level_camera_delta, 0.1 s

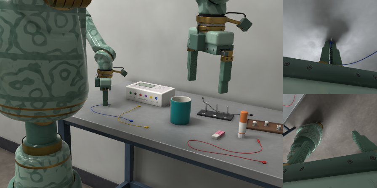R 158 205 789, 0 100 0, 45 0 -89, 110. L -150 484 1450, -1 100 0, 14 0 -99, 5. Base. Camera 1296, 1 29 96, 100 -2 0

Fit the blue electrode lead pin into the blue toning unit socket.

R500500500 L500497500500500500496 B500500500
